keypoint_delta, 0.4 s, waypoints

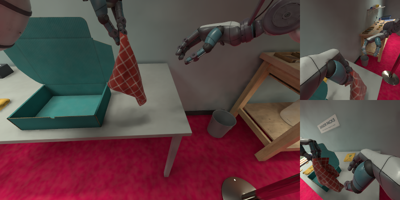R 127 166 424, -75 63 -20, -26 0 97, 39, tips 21 28 153, 30 87 154, 6 87 154. L -98 104 414, 30 94 -18, -56 2 -83, 0, tips 18 -51 153, 31 -64 155, 7 -60 153. Base. Head -5 42. Camera 489, 0 67 74, 100 0 0

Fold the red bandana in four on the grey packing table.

R489493501490490507495490499t500502500i500499500m500500500 L509498509484500490490500485t506470487i498522490m500507496 E499499
